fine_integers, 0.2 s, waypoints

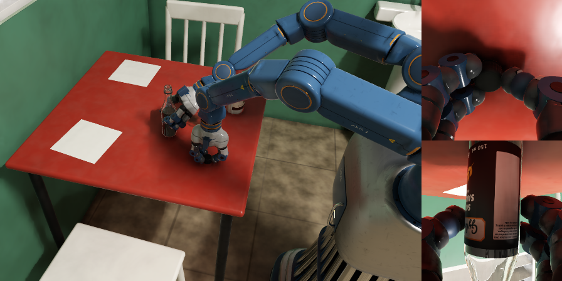R 711 -155 811, 70 43 -57, -53 85 0, 44, tips 0 -33 116, 15 33 118, -15 33 118. L 558 -60 759, 0 0 -100, -100 10 0, 15, tips 0 20 113, 16 -18 115, -16 -18 115. Camera 410 752 1558, 13 -73 -67, -97 -22 5
71112,-15480,81058,-6001,21150,3189,4392,0,-3335,11618,1528,3329,11757,-1529,3305,11754,55764,-5991,75894,-21105,23230,-17,1460,0,1954,11336,1645,-1772,11524,-1649,-1761,11514

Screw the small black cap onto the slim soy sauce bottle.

71143,-15573,81070,-5986,21148,3172,3531,0,-2735,11618,1528,3229,11757,-1529,2805,11754,55778,-5971,75721,-21107,23225,-6,0,0,854,10736,1445,-872,11124,-1449,-961,11114
